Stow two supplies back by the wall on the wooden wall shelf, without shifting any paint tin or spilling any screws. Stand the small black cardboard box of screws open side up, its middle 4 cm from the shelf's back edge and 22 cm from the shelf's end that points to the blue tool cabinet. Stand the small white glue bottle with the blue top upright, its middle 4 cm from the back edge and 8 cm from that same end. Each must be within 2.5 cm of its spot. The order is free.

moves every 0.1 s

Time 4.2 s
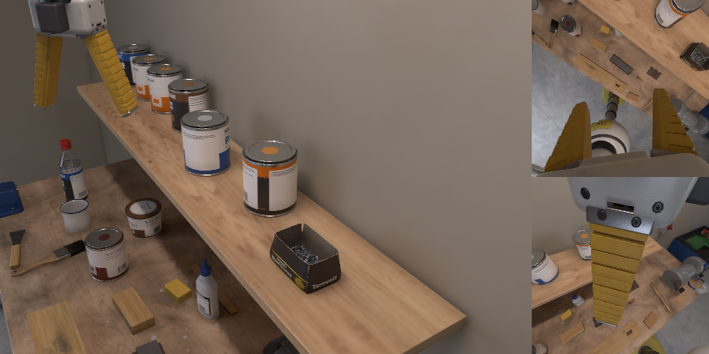C529 R435572426500600500597500477111e368491339

R500500500500500500497
R505503499501501500500
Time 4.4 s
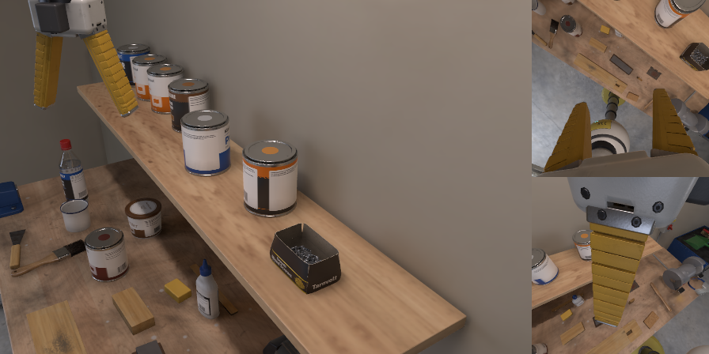C529 R435573426500600500597500477111e368491339

R513507497502503499489
R525512493503506498500
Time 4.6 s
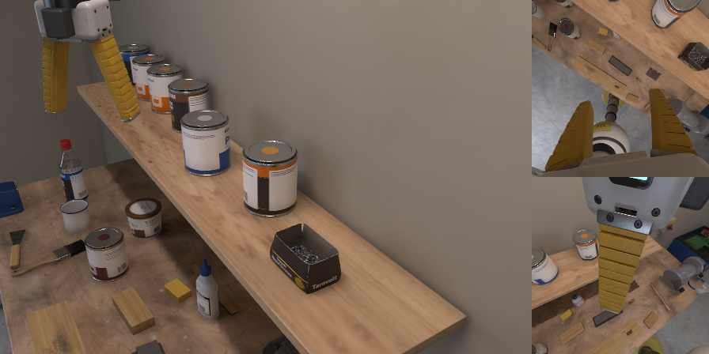C529 R439574425501600502597500474100e368491339

R537518490504508497491
R546523488505510496500
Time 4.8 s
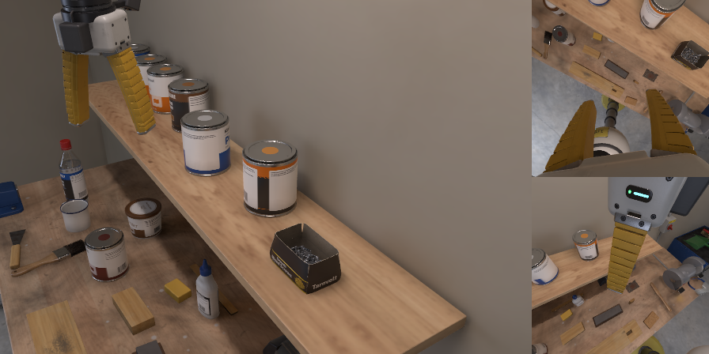C529 R447579422503600505595499468091e370491341

R549524488506510495491
R550525488506511495500
